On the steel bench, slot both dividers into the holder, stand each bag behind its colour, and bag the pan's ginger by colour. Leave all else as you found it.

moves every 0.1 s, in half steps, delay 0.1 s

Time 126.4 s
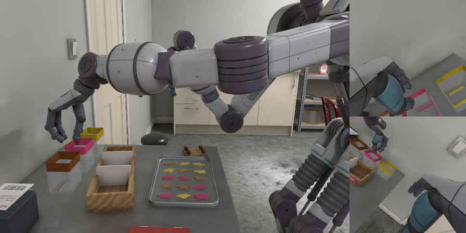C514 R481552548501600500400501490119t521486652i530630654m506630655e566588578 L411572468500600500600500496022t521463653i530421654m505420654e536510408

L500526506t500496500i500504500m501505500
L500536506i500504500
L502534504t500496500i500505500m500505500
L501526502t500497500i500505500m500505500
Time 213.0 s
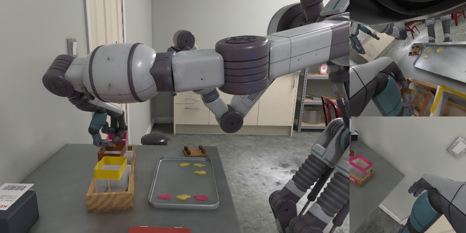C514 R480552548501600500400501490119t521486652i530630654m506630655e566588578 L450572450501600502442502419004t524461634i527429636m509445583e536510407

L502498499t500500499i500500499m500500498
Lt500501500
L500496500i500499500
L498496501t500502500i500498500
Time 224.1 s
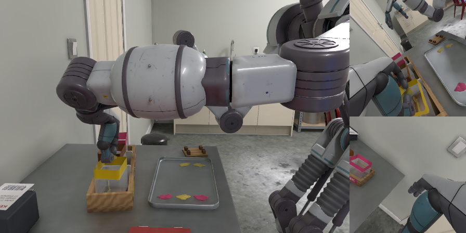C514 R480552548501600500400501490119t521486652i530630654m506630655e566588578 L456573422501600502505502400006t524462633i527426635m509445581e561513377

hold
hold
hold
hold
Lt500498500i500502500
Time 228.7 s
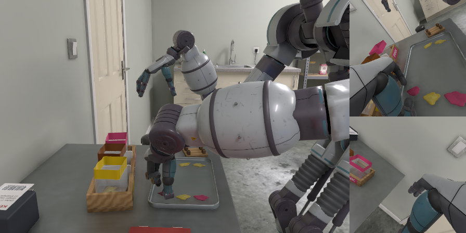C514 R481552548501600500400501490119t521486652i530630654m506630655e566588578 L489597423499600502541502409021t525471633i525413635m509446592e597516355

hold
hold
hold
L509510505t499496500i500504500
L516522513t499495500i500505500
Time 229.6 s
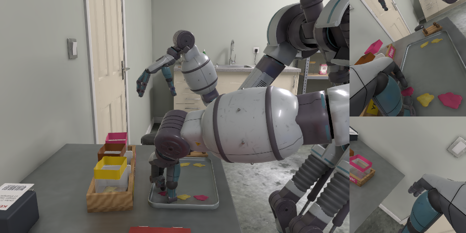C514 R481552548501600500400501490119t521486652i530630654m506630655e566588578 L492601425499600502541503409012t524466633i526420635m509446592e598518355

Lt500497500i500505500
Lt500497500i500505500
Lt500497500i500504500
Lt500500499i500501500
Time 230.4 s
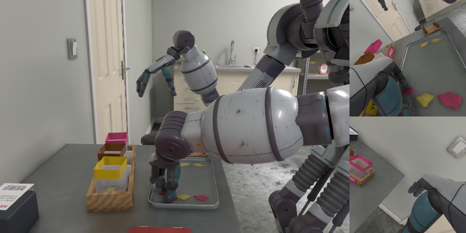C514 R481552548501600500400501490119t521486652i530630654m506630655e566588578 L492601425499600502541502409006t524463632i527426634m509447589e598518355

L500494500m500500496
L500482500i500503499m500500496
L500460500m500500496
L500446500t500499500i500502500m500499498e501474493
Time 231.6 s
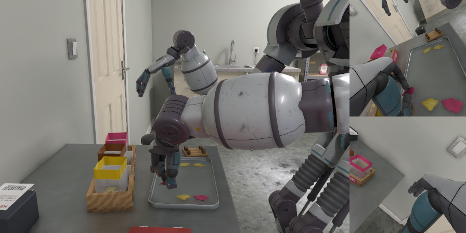C514 R481552548501600500400501490119t521486652i530630654m506630655e566588578 L492592425499600502541502409004t524461633i527427636m509446585e599514353

hold
L495470504
L489438511
L475422528
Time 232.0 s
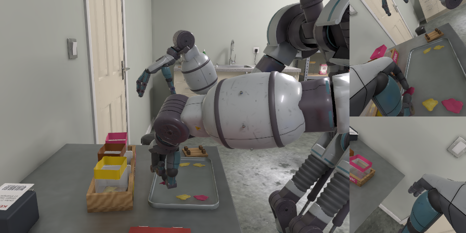C514 R480552548501600500400501490119t521486652i530630654m506630655e566588578 L491586426499600502541503409004t524461633i527427636m509446585e598512353

L461430546
L443448562e432494528
L434468571e420500537
L430482577e415508546
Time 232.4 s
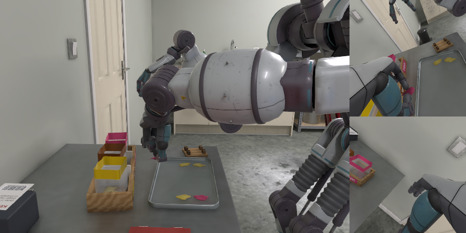C514 R481552548501600500400501490119t521486652i530630654m506630655e566588578 L480574439499600502541502409004t524461633i527428636m509446585e586511359

L431490578e417512551
L429490579e419510555
L431494578e420508559
L431496578i500503498e422506563
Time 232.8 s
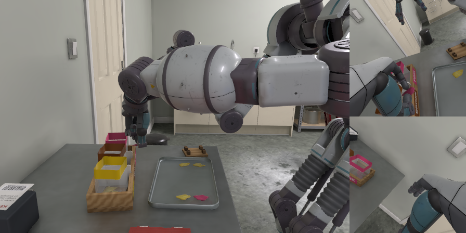C514 R481552548501600500400501490119t521486652i530630654m506630655e566588578 L465572455500600502541502409004t524461633i527428636m509446585e568513371

L428494577t500496499i500504498m500500499e425504565
L432498576m500499498e429506568
L438502571i501504498m500499497e436506565
L456506551
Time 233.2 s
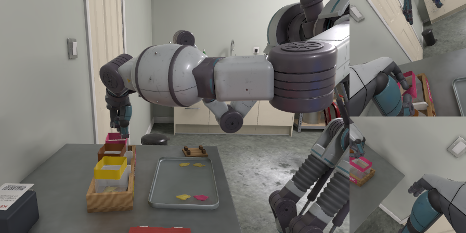C514 R480552548501600500400501490119t521486652i530630654m506630655e566588578 L450571472500600502541502409004t524461633i527428635m509445583e552514385

L475510528m500500498
L489506509
Lt500497499i500503499
Lm500500502
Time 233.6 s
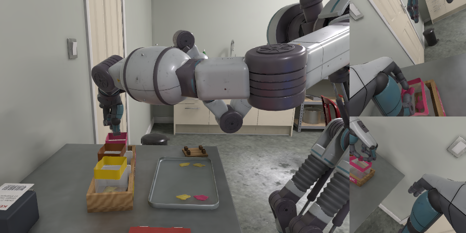C514 R480552548501600500400501490119t521486652i530630654m506630655e566588578 L447573476499600502541502409004t524461633i527428635m509445581e549515389

Lt501498499m500501503
Li500502499m500500502
L500500500t500499500i500501500m500500499
L500498500t499500500i500499500m500499498
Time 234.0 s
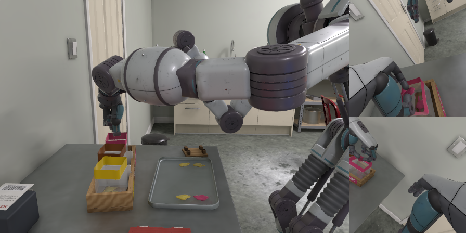C514 R480552548501600500400501490119t521486652i530630654m506630655e566588578 L447573476499600502541502409004t524461633i527428636m509445583e549515389

L500496500t500501500
L500496500t500502500i500499500m500500499
L500494500t500503500i499495500m500501502
L504494498t500505500i499492500m500501506
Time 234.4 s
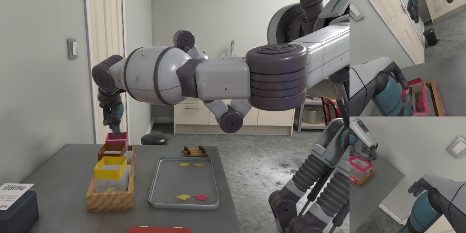C514 R481552548501600500400501490119t521486652i530630654m506630655e566588578 L447572476499600502541502409007t524463633i527426636m509445582e549515389

L520492496500502500500t500508500i499490499m500500507
L544496492t500507500i499491500m500500507
L575508488502502499500t500504500i499494500m500500505e546498449
L598522486502502499500t500501500
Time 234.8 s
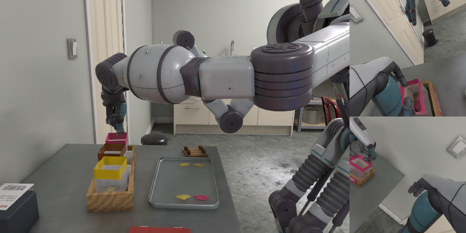C514 R480552548501600500400501490119t521486652i530630654m506630655e566588577 L456572474499600502540502408020t524471633i525414635m509446591e555514383

L608528484502502499500t500499500
L610530483502504499500m499500501
L608530484502504499500e574504443
L606532484m500500501e572500449
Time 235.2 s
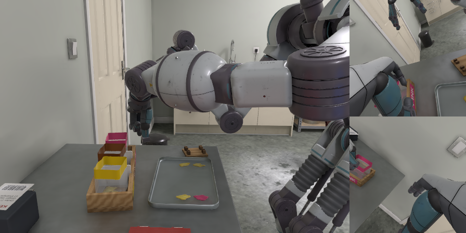C514 R481552548501600500400501490119t521486652i530630654m506630655e566588577 L479578471498600503538503408020t524470633i525413635m508446593e571516369

L608534484502504499500e573500452
L603540483504504498500e571502458
L587556486
L565568490502502499500
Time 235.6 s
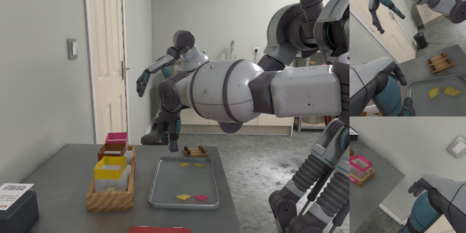C514 R481552548501600500400501490119t521486652i530630654m506630655e566588577 L500587467498600504537505407020t524470633i525413635m509446593e586517360

L535558496
L510538498
L500518500
hold
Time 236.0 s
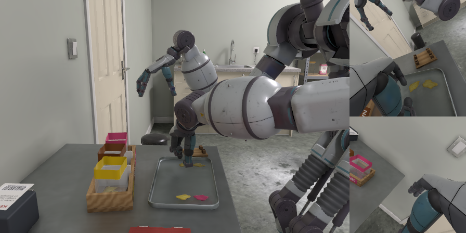C514 R480552548501600500400501490119t521486652i530630654m506630655e566588578 L505596467498600505536505407020t524470633i525413635m509446593e589520359

hold
L515514509
L525526518
L521528513
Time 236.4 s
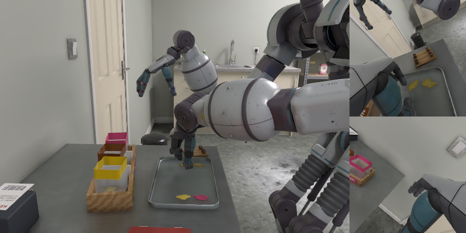C514 R481552548501600500400501490119t521486652i530630654m506630655e566588578 L508599468498600504536505407020t524470633i525413635m509446593e589521360

L505518502
L500508489
L500506478
L499504470
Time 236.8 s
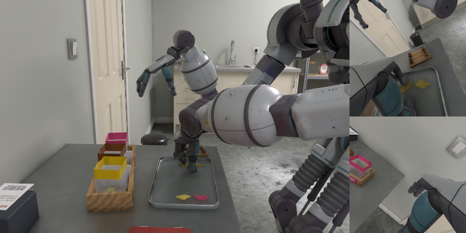C514 R481552548501600500400501490119t521486652i530630654m506630655e566588578 L508601467498600505536505407020t524470633i525414634m509446593e591522359

L499504472499500498500e508488492
L499496481
L495486493
L482478508497496499500
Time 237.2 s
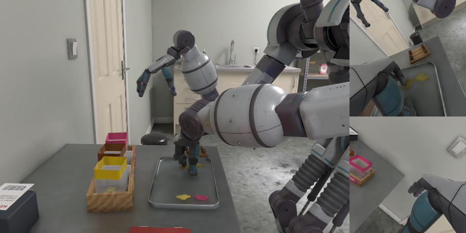C514 R481552548501600500400501490119t521486652i530630654m506630655e566588578 L508600463499600505536505407020t524470633i525413635m509446593e592519358

L469478519495490498500
L476486514
hold
hold
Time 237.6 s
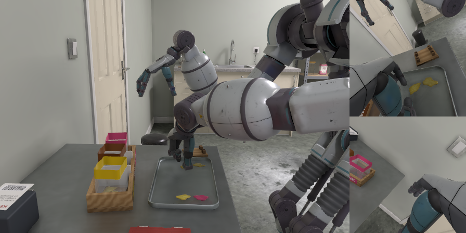C514 R480552548501600500400501490119t521486652i530630654m506630655e566588578 L504597466500600502540502408020t524470633i525413635m509446593e588519360

L502500499
hold
hold
L513512516t500497500i500504500
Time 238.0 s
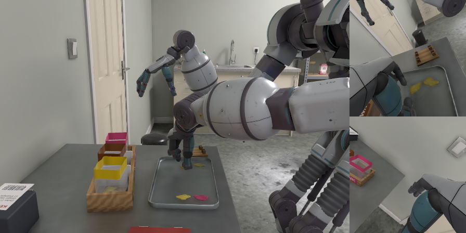C514 R481552548501600500400501490119t521486652i530630654m506630655e566588578 L504597465499600502540502408020t524470633i525413635m509446593e588519360

L525522529t500495500i500505500
L521524524i500505500
L508516510i501505500
L503510503i501505500
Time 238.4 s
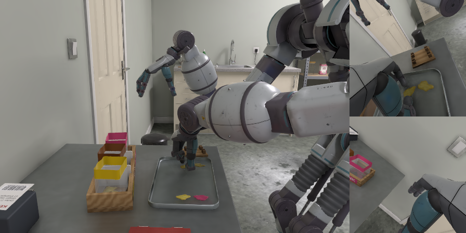C514 R481552548501600500400501490119t521486652i530630654m506630655e566588578 L507601470499600502540502408012t524465633i526419635m509446593e588522361

L503504501500498500500t500498500i501505500
Lt500497500i500505500
Lt500497500i500505500
Lt500497500i500505500
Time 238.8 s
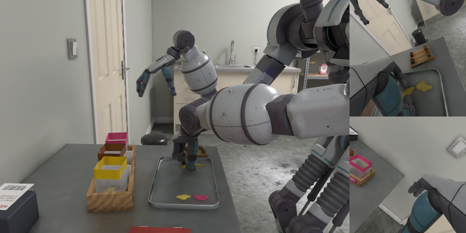C514 R481552548501600500400501490119t521486652i530630654m506630655e566588578 L508601470499600502541502409007t524463634i527425635m509446593e588522361

Lt500500499i500501499
Lt501498498i501502498m500500497
Lm500501496
Lt500496499i500504499m500501496
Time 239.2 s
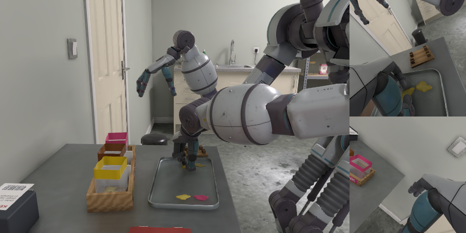C514 R480552548501600500400501490119t521486652i530630654m506630655e566588578 L508602470499600502541502409006t524463633i527426635m509446591e588522361

Lt500496499m500500496
L500492500m500500496
L500480500m500500496
L497460499m500500496
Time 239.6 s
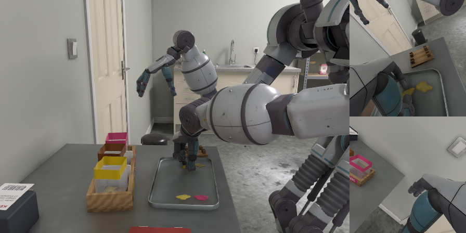C514 R480552548501600500400501490119t521486652i530630654m506630655e566588578 L508600470499600502541502409005t524462633i527427635m509446586e588521360

L497448499t501496499i501504499m500500497e498476494
L500462500m500499497e496478495
hold
hold
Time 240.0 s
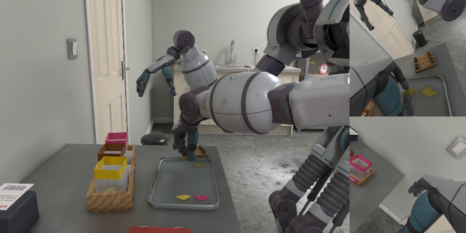C514 R481552548501600500400501490119t521486652i530630654m506630655e566588578 L508592470499600502541502409005t524462633i527428636m509445582e588518359

hold
hold
L500500500
L493486494
